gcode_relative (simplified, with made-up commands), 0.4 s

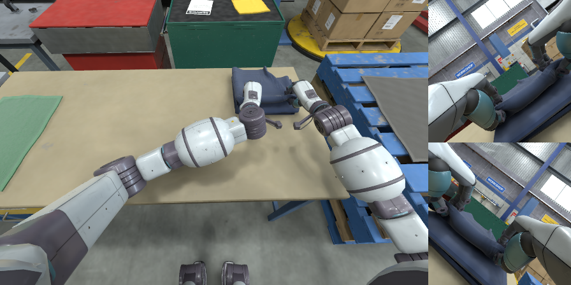R 761 -338 889, 61 2 -79, 77 18 61, 3, tips 23 48 152, 31 71 155, 6 71 155. L 754 -151 891, 61 1 -79, -79 7 -60, 2, tips 24 -49 152, 31 -72 155, 6 -70 154. Base. Head 0 58. Camera 180 0 1439, 53 0 -85, 0 -100 0

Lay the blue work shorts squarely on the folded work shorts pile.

T1 G91 G1 X-9.5 Y-1.0 Z-5.9 A0.0 B-0.9 C0.0 S0.0
T2 G91 G1 X-9.5 Y-0.8 Z-5.1 A0.0 B-0.9 C0.0 S0.0
T2 M100 (index) -0.2 1.0 0.1
T2 M100 (middle) -0.5 1.1 -0.3
